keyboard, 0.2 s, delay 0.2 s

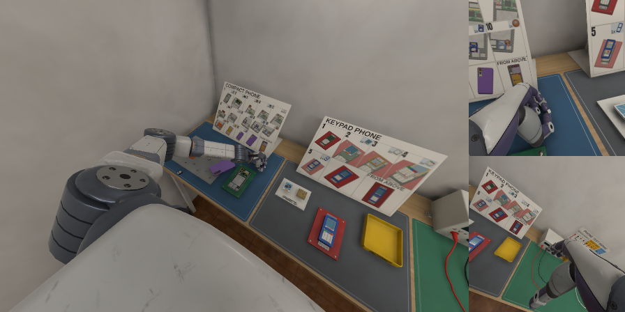R 554 273 -64, 0 100 0, 62 0 78, 96, tips 15 -12 123, 21 106 124, 4 106 125, -13 107 122, -28 104 102. L 162 689 494, 43 87 -24, -47 0 -88, 0, tips 17 -36 106, 19 -55 107, 7 -44 69, -10 -41 61, -21 -40 55. Head 39 50. Camera 1539, 0 77 64, 100 0 0

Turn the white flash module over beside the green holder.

L> z7 thumb 0 2 0 index -1 -3 0 ring 0 0 1
